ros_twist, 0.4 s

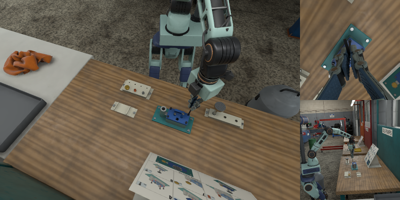R 583 32 147, 0 1 -100, 85 53 0, 4. Base. Camera 888 -139 681, -52 -1 -85, -4 100 1

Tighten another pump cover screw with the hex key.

twist: {linear: {x: -0.001, y: 0.001, z: 0.000}, angular: {x: -0.01, y: 0.02, z: -1.04}}
gripper: {position: 0.000}
cmd_vel: {linear: {x: 0.000, y: 0.000}, angular: {z: 0.000}}
